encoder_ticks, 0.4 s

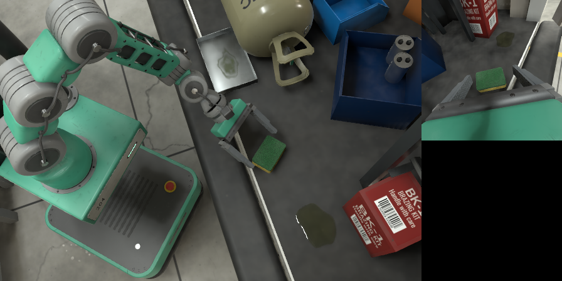R joints -64 33 20 108 47 -2 63, 480 289 82, 77 -10 -63, -12 -99 0, 110. Torso joints 399. Camera 630 -42 1120, -26 26 -93, 88 45 -12
1325,2424,2278,3277,2583,2022,2767,110,399

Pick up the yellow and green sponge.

1352,2537,2290,3176,2577,1985,2765,110,399
